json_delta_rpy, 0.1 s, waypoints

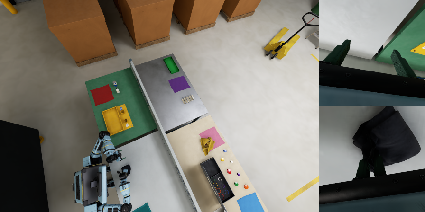R 419 4 22, 2 9 -100, 39 92 9, 10. L 448 224 215, 48 13 -87, -27 96 0, 90. Base. Camera 789 85 1970, 13 35 -93, 97 -25 5

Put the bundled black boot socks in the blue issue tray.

{"right": {"position": {"x": -0.6, "y": -2.1, "z": -4.0}, "rotation": {"roll": -0.5, "pitch": 0.3, "yaw": 0.0}, "grip": 0.04}, "left": {"position": {"x": 1.3, "y": -0.3, "z": 0.4}}, "base": {"forward": -0.1, "left": -0.1, "turn_left": 0.0}}
